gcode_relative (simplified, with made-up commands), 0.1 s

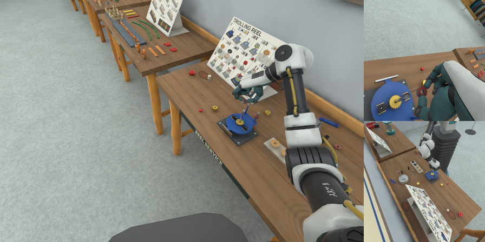R 525 -353 1004, 1 0 -100, 50 86 0, 7, tips 18 31 107, 18 62 108, 7 44 65, -10 42 58, -22 41 52. Base. Camera 69 -20 1484, 63 -11 -76, -18 -98 0

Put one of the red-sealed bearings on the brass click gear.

G91 G1 X1.7 Y0.4 Z-0.8 A0.0 B0.1 C0.0 S0.0
M100 (base) 0.4 0.0 0.0
